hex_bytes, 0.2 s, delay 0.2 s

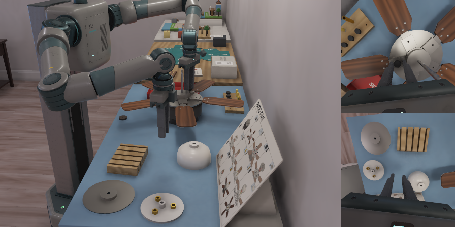R -31 573 1057, 0 100 0, 31 0 95, 28. L 87 631 1635, 0 100 0, -58 0 -82, 33. Base. Camera 771, -1 43 90, 100 1 0

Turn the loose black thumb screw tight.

800800800800800800C817FE8097F880380329BBE7800800800
